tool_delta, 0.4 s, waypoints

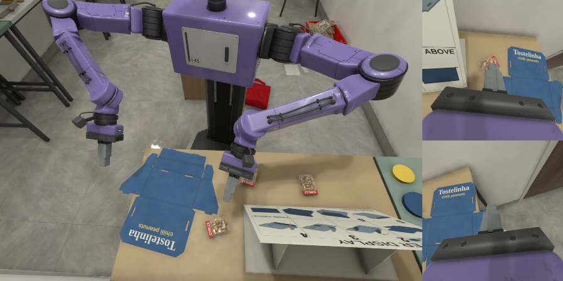R -353 584 316, -13 69 -72, -98 2 20, 0. L 31 591 204, -31 64 -71, -94 -11 31, 0. Base. Camera 715, -2 83 56, 100 3 0

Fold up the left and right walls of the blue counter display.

R460497566494490503500 L455498551514484503500 B500500500
